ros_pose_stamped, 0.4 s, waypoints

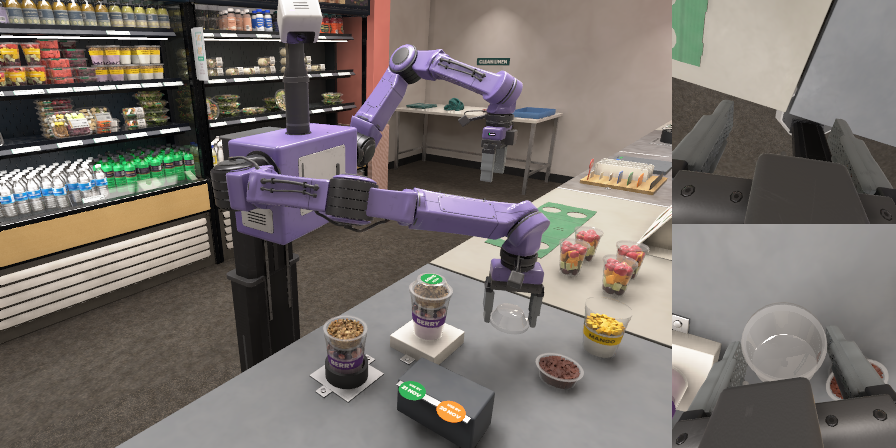R 634 -32 68, 0 0 -100, 92 38 0, 79. L 480 280 291, 0 0 -100, 0 -100 0, 94. Base. Camera 797 -885 589, -54 76 -36, 82 58 -1
right_pose: {position: {x: 0.6338, y: -0.0316, z: 0.0680}, orientation: {x: 0.556, y: 0.832, z: -0.001, w: 0.001}}
right_gripper: {position: 0.0789}
left_pose: {position: {x: 0.4804, y: 0.2805, z: 0.2913}, orientation: {x: 1.000, y: 0.000, z: 0.000, w: 0.000}}
left_gripper: {position: 0.0940}
base: {forward: 0.0000, left: 0.0000, turn_left: 0.000}

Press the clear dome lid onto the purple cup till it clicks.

right_pose: {position: {x: 0.6452, y: -0.1308, z: 0.1122}, orientation: {x: 0.471, y: 0.882, z: -0.001, w: 0.000}}
right_gripper: {position: 0.0778}
left_pose: {position: {x: 0.4800, y: 0.2802, z: 0.2914}, orientation: {x: 1.000, y: 0.000, z: 0.000, w: 0.000}}
